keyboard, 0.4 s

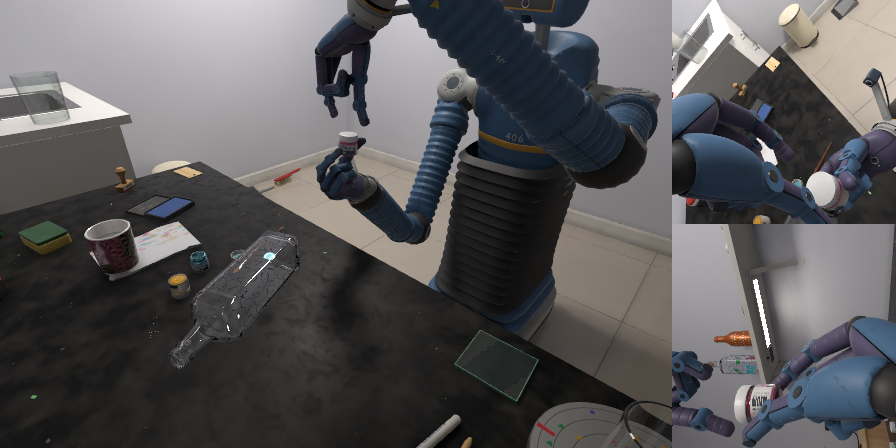R 20 216 633, 22 -80 -55, -83 14 -54, 19, tips 17 18 145, 15 65 142, 6 37 67, -10 36 57. L 19 150 628, 0 100 0, 69 0 -72, 35, tips 16 -6 144, 15 -76 142, 7 -35 80, -9 -32 71. Camera 459, -1 50 86, 100 1 0

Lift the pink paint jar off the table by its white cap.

R> f1 l2 x15 thumb -1 -1 0 index 0 1 1 L> f26 x1
